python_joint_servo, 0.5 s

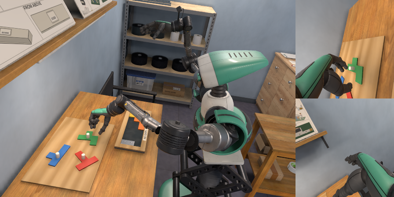R joints 100 72 -24 119 -107 93 -79, 457 -292 1324, 67 56 -49, 69 -72 11, 96, tips 15 -12 123, 21 106 124, 4 106 125, -13 107 122, -28 104 102. L joints 128 40 -117 102 68 -52 28, 619 130 948, 26 33 -91, -80 60 -1, 40, tips 15 -19 124, 24 -75 125, 6 -74 125, -10 -40 66, -22 -39 60. Torso joints 185. Base. Camera 370 979 1684, 3 -85 -52, -99 -10 12
right.servo_j([1.745, 1.259, -0.418, 2.073, -1.862, 1.623, -1.386])
right.gripper.move(0.096)
right.move_thumb(0.015, -0.012, 0.123)
right.move_index(0.021, 0.106, 0.124)
right.move_middle(0.004, 0.106, 0.125)
right.move_ring(-0.013, 0.107, 0.122)
right.move_little(-0.028, 0.104, 0.102)
left.servo_j([2.230, 0.701, -2.035, 1.783, 1.187, -0.909, 0.490])
left.gripper.move(0.040)
left.move_thumb(0.015, -0.019, 0.124)
left.move_index(0.024, -0.075, 0.125)
left.move_middle(0.006, -0.074, 0.125)
left.move_ring(-0.010, -0.040, 0.066)
left.move_little(-0.022, -0.039, 0.060)
torso.move(0.185)
base.move(0.000, 0.000, 0.000)

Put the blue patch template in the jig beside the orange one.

right.servo_j([1.749, 1.256, -0.419, 2.071, -1.863, 1.626, -1.387])
left.servo_j([2.120, 0.551, -2.070, 1.247, 1.254, -0.947, 0.451])
left.move_thumb(0.015, -0.019, 0.125)
left.move_index(0.024, -0.074, 0.125)
left.move_middle(0.006, -0.075, 0.125)
left.move_little(-0.021, -0.039, 0.059)
